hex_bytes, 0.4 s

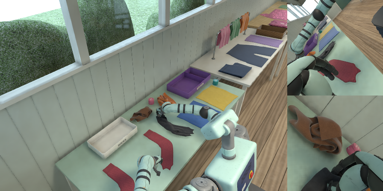R 74 1224 1351, -3 100 5, -45 -6 89, 4, tips 12 34 102, 17 49 104, 4 51 105. L 35 1130 790, 5 99 9, -52 10 -85, 48, tips 13 -9 105, 18 -70 105, 4 -69 105. Base. Camera 1267, -3 59 80, 100 5 0

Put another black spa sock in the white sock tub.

81081683F800800800FFF800800800800800800800800800800800800800800800652800800800800800800800800800800800800
